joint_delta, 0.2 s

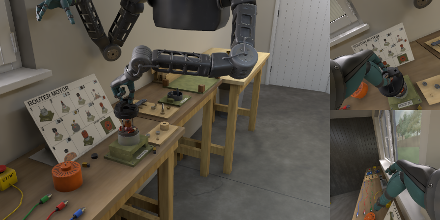R joints 2 27 31 142 45 -80 49, 468 -343 1401, 55 51 -66, 82 -50 29, 96, tips 15 -12 123, 21 106 124, 4 106 125, -13 107 122. L joints 45 19 -66 92 73 -66 -22, 416 -85 1094, -20 -2 -98, -10 99 0, 11, tips 14 -28 124, 16 -64 125, 6 -45 63, -10 -43 56. Torso joints 764. Base. Camera 1352 593 1548, -81 -43 -40, -47 88 -1

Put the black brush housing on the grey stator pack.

L506488494487521480460489t504478493i502520493m500500500r500500500 B500500500
